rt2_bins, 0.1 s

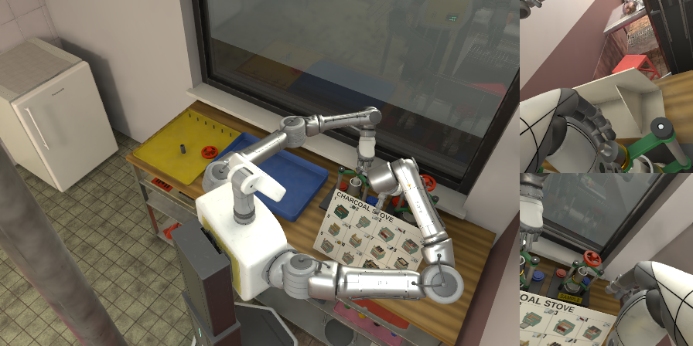R 532 -178 1255, 0 0 -100, 100 0 0, 104, tips 9 -10 133, 25 112 135, 6 113 135, -11 113 131. L 728 114 1049, 0 0 -100, 62 78 0, 28, tips 15 -26 135, 26 -71 135, 6 -71 135, -11 -46 60. Base. Camera -354 -675 2407, 39 55 -74, 82 -58 -1

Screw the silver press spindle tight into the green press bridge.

0 128 128 128 128 128 128 0 128 128 128 128 128 128 128 128 128 128 128 128 128 128 128 128 128 128 177 128 131 128 128 126 128 128 125 128 128 128 128 128 128 128
